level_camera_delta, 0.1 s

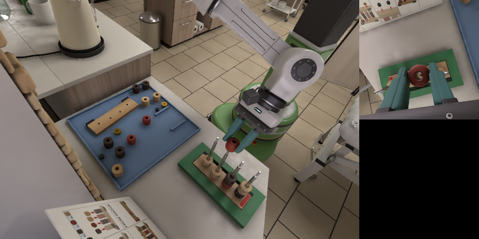R 189 417 281, -39 86 -32, -63 0 78, 33. Base. Camera 1366, 8 77 64, 99 -11 0

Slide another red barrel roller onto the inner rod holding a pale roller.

R500508501500500500490 B500500500
